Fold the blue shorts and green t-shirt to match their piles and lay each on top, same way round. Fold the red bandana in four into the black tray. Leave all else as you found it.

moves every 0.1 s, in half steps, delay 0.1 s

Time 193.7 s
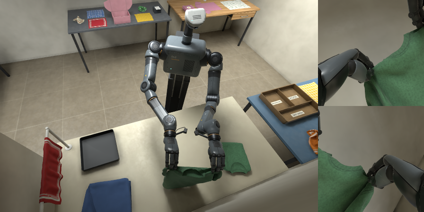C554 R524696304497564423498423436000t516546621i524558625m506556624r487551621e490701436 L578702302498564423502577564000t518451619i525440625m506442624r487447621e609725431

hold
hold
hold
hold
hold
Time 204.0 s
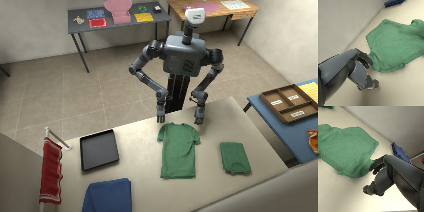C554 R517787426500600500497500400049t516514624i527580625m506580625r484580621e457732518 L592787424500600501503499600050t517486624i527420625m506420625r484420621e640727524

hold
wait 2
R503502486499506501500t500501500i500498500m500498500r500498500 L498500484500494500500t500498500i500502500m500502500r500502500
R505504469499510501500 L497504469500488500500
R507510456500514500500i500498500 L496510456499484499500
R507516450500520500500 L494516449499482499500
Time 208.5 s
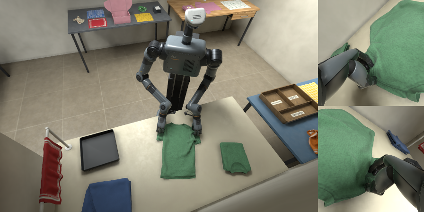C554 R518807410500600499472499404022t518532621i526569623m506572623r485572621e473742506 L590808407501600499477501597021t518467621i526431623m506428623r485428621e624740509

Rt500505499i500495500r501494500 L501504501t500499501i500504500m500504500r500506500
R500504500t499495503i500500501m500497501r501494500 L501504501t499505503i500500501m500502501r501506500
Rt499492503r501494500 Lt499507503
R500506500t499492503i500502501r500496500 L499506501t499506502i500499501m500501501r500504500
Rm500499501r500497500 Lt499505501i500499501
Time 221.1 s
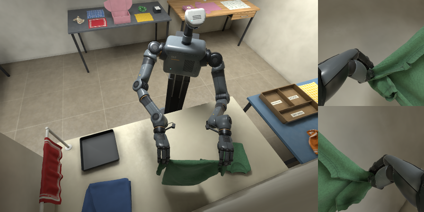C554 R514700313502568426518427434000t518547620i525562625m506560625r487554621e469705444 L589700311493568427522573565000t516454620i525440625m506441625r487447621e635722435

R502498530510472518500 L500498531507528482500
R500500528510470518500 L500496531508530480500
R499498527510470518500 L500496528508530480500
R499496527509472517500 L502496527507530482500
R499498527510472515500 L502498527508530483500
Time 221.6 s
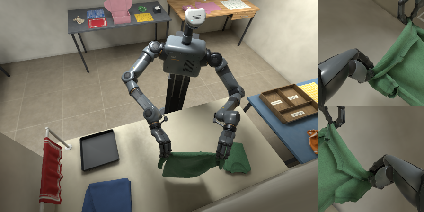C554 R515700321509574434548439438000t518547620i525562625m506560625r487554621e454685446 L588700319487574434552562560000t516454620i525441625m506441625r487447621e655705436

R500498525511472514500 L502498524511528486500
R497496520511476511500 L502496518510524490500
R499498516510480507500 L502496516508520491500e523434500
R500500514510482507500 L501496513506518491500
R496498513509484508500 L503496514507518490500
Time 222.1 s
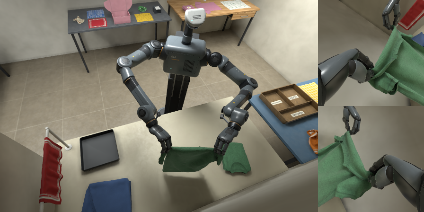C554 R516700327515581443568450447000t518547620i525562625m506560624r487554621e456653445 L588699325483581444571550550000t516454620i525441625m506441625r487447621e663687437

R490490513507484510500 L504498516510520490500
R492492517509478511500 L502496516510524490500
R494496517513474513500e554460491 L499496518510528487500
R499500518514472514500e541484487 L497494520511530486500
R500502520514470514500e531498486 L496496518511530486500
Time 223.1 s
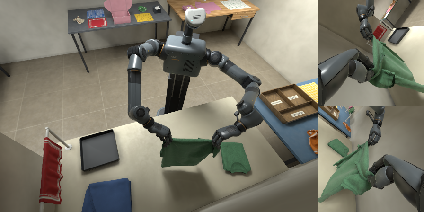C554 R516698337517593468595476480000t518547620i525562625m506559624r487554621e476639439 L588698335481593469596524514000t516454620i525440625m506441625r487447621e656679428

Rt504527484 L500498506504508496500
R499500501501498501500 L500498503
R500500503
hold
hold
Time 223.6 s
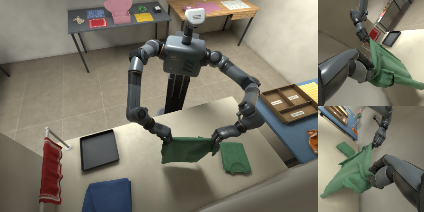C554 R516698338516594471597479485000t518547620i525562625m506559624r487554621e477641438 L588698336482594472597521509000t516454620i525440625m506441625r487447621e655679426

hold
hold
hold
hold
hold
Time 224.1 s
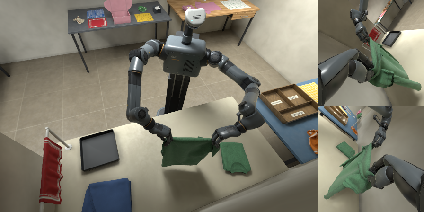C554 R516698338516594471597479485000t518547620i525562625m506559624r487554621e477641438 L588698336482594472597521509000t516454620i525440625m506441625r487447621e655679426

hold
hold
hold
hold
hold
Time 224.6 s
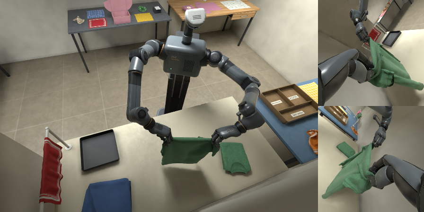C554 R516698338516594471597479485000t518547620i525562625m506559624r487554621e477641438 L588698336482594472597521509000t516454620i525440625m506441625r487447621e655679426

hold
hold
hold
hold
hold
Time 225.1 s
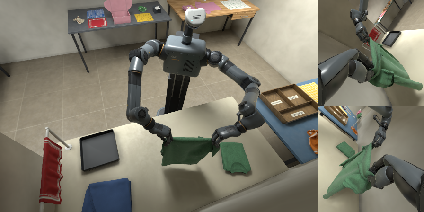C554 R516698338516594471597479485000t518547620i525562625m506559624r487554621e477641438 L588698336482594472597521509000t516454620i525440625m506441625r487447621e655679426

hold
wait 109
L500498500
Re500508500 Le500500500
R499498501e501512501 L501498501e500506497
Re503514503 Le497514497
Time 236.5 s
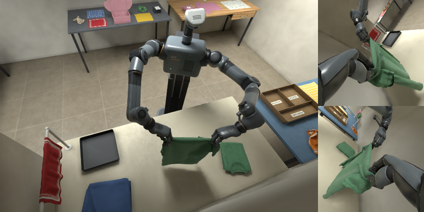C554 R516699338516594471597479485000t518547620i525562625m506559624r487554621e477642438 L588698336482594472597521509000t516454620i525440625m506441625r487447621e655680426

R500496500e503516503 Le496516496
Re504522501 L500498500e496518496
Re506524503 Le494520494
Re506528503 Le493524493
Re506530503 Le493524493
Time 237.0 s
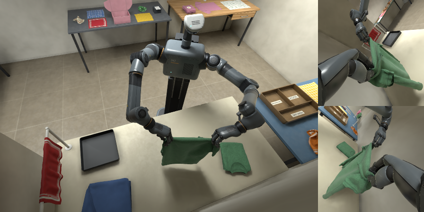C554 R516698338516594471597479485000t518547620i525562625m506559624r487554621e478648439 L588698336482594472597521509000t516454620i525440625m506441625r487447621e654685425

Re507532501 L500498500e493524493
R500498500e507534501 Le491524492
Re508534500 Le491526492
Re508532500 Le490524493
Re506532500 Le490522493
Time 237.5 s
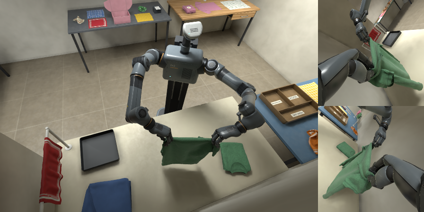C554 R516698338516594471597479485000t518547620i525562625m506559624r487554621e480657439 L588698336482594472597522509000t516454620i525440625m506441625r487447621e652692423

Re504530499 Le491518494
R499500501e506528497 L500500500e493516496
Re504524499 Le493514496
hold
R500502500e503512497 L501500501e499506499
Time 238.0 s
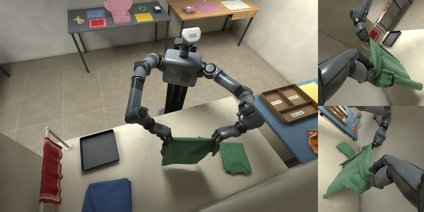C554 R516698338516594471597479485000t518547620i525562625m506559624r487554621e481663439 L588698336482594472597522509000t516454620i525440625m506441625r487447621e650696421

hold
hold
hold
hold
hold
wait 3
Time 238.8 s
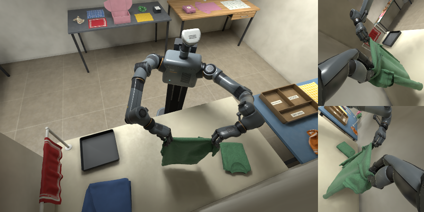C554 R516698338516594471597479485000t518547620i525562625m506559624r487554621e481665439 L588698336482594472597522509000t516454620i525440625m506441625r487447621e650697421

R497500517503500500500 L500500517501500499500
R496500535506502500500e469468528 L499500535504498499500
R496498555507502499500e451464541 L497500554508498500500
R495500568510502499500e445466547 L496502566511498500500
R496500572510502499500e444472548 L496504569511496500500
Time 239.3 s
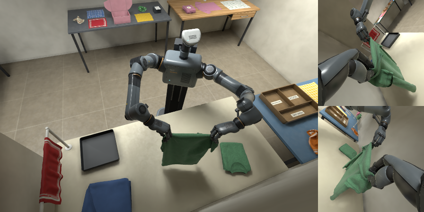C554 R515699348516596476596479482000t518547620i525562625m506559624r487554621e472657447 L587699346483596477597521512000t516454620i525440625m506441625r487447621e656697427

R499502569513502499500e445484547 L498504568511496500500
R498504568513504499500e447492543 L499506566513498501500
R498506568513504499500e448498544 L499506566513498501500
R499506569513502499500e451504541 L499508569511496500500
R496504569513502499500e455506540 L499508569513496499500
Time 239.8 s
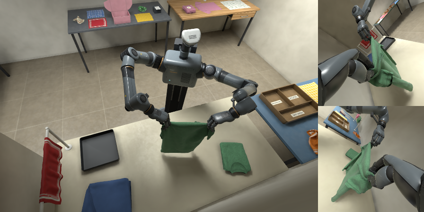C554 R515701367516598486595481477000t518547620i525562625m506559624r487554621e457655460 L586700365483598486596519518000t516454620i525440625m506441625r487447621e666694439

R496504569513502499500i498476490e461504540 L500506568514498500500
R499506566514502500500e465506538 L500506568514498500500
R500508565514504500500e471504538 L502510566517498500500
R499510566517504500500 L502510566517496500500
R500510568517502500500 L502510566517496500500
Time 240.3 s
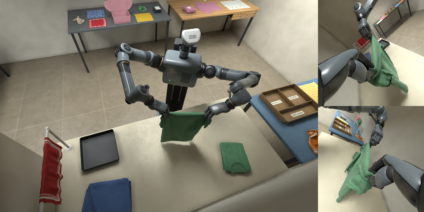C554 R514703386516599497594484471000t518547620i525561625m506559624r487554621e448656472 L586703384484599498596516524000t516454620i525440625m506441625r487447621e672685453

R500512568517502500500e473510533 L503510568517498500500
R502512566517504500500e473514533 L505512566517498500500
R500514565517504500500e479508535 L502512566516496498500
R502512566516502498500e482510535 L502514566516496498500e483442568
R503512565516502498500e478518531 L505514564516496501500e490470555
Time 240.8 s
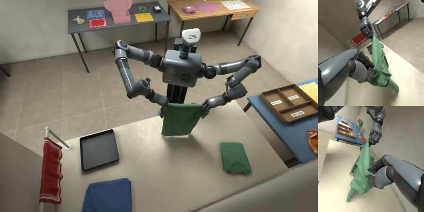C554 R515706405517598511593488466000t518547620i525561625m506559624r487554621e442658482 L587707403485598512595511529000t516454620i525441625m506441625r487447621e669666472

R503510551514502500500e482516524 L506510551513498501500e497488540
R503508531510502501500 L504506535508500500500e499496524
R503506514 L503504517506500500500
R500502503
hold
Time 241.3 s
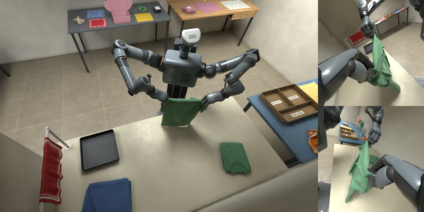C554 R515708413517597518593491464000t518547620i525561625m506559624r487554621e439660486 L587708411484597518595510531000t516454620i525441625m506441625r487447621e669664479

hold
hold
R500510494 L499510493
R500524483499500499500 L498524484497500500500
R500536472496500499500 L498534473
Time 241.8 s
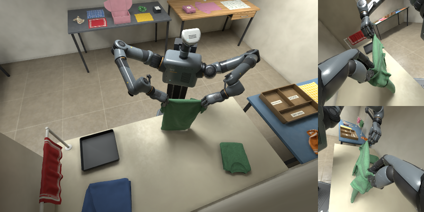C554 R515711412517597517593490464000t518547620i525561625m506559624r487554621e439661484 L587711410484597518595510531000t516454620i525441625m506441625r487447621e669665477

R500542466494500500500 L498542467496500501500
R500544463494500500500 L500544463493500501500
R500544466492500500500 L498542465492500500500
R500542466492502500500 L498542465493498499500
R498540465492502500500 L498542465493498499500
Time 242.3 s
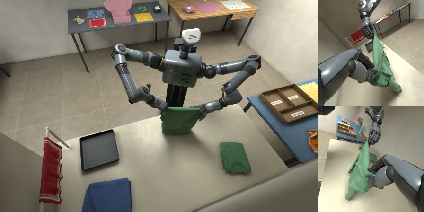C554 R515723401517598512593488464000t518547620i525561625m506559624r487554621e440664476 L587723399484598513594511531000t516454620i525441625m506441625r487447621e671671468

R498542462492502500500 L500542463492498500500
R497542460493502501500 L498542462492498500500
R498542462493502501500 L498540462492498500500
R498540462492502500500 L498540462492498500500
R498538462492502500500 L500540463492500500500
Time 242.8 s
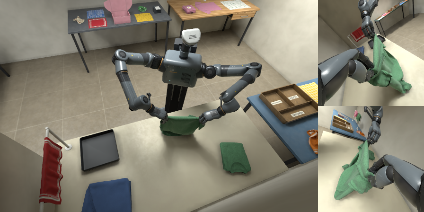C554 R515734390517598505592486464000t518547620i525561625m506559624r487554621e442668468 L587734388484599506594514532000t516454620i525441625m506441625r487447621e673680459

R498540462492502500500 L498540462492500500500
R498542462492502500500 L498540462492498500500
R498542462492502500500 L500542460492498500500
R498540462492502500500 L498542462492498500500
R498540462493502501500 L498540462492498500500
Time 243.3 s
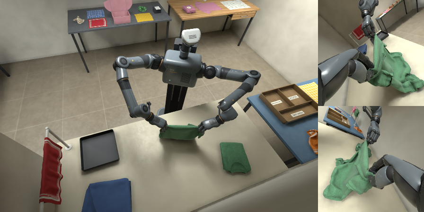C554 R515746379517598497591483463000t518547620i525561625m506559624r487554621e444676460 L586746377484599498593516532000t516454620i525441625m506441625r487447621e673691452

R498540462493502501500 L498540462492498500500
R498540462492502500500 L498540462492498500500
R498542462492502500500 L498540462492498500500
R498542462492502500500 L498540462492498500500
R500540460492502500500 L498540462492498500500
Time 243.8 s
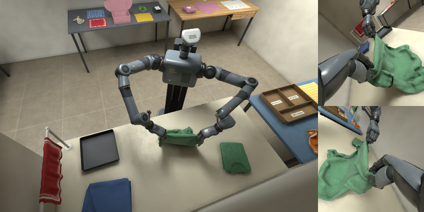C554 R514757368517598490591481463000t518547620i525561625m506559624r487554621e447685453 L586757366484598491593518532000t516454620i525441625m506441625r487447621e670702445

R500538463492502500500 L498538462492498500500
R500530472493502501500 L498530470493498501500m500513494
R500520480496502501500 L498520482
R500508492 L501510493497500500500
hold
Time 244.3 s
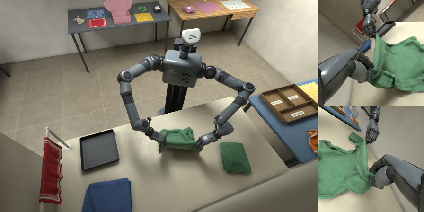C554 R514765360516598485590480462000t518547620i525561625m506559624r487554621e450691448 L586765358483598486592521532000t516454620i525441625m506441625r487447621e668708442

hold
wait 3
R500500500
L500498500
B501500500
B510500500
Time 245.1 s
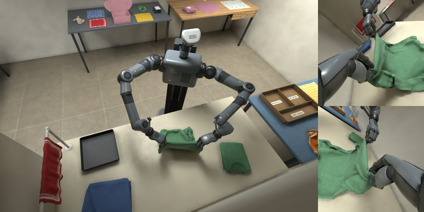C554 R514765361516598485590479462000t518547620i525561625m506559624r487554621e450691448 L586765359483598486592521532000t516454620i525441625m506441625r487447621e668708442

B524500500
R499504493500500500500 L499504493501500499500 B538500500
L497508489 B546500501
B549500501
B546500501
